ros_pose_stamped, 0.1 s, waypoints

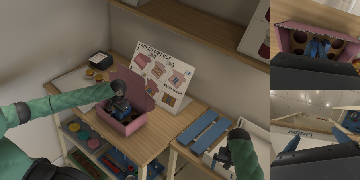R 598 -673 136, 0 0 -100, 0 100 0, 110. L 801 -77 68, 4 4 -100, 40 91 5, 19. Base. Camera -239 -563 1225, 71 27 -65, 36 -93 0
right_pose: {position: {x: 0.5982, y: -0.6729, z: 0.1357}, orientation: {x: 0.002, y: -1.000, z: -0.002, w: 0.002}}
right_gripper: {position: 0.1100}
left_pose: {position: {x: 0.8007, y: -0.0766, z: 0.0681}, orientation: {x: 0.205, y: 0.978, z: 0.022, w: 0.017}}
left_gripper: {position: 0.0195}
base: {forward: 0.0000, left: 0.0000, turn_left: 0.000}

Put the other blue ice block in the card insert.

right_pose: {position: {x: 0.5979, y: -0.6732, z: 0.1356}, orientation: {x: 0.002, y: -1.000, z: -0.001, w: 0.001}}
left_pose: {position: {x: 0.8029, y: -0.0756, z: 0.0613}, orientation: {x: 0.206, y: 0.979, z: 0.006, w: 0.002}}
left_gripper: {position: 0.0005}
base: {forward: 0.0001, left: 0.0002, turn_left: 0.000}
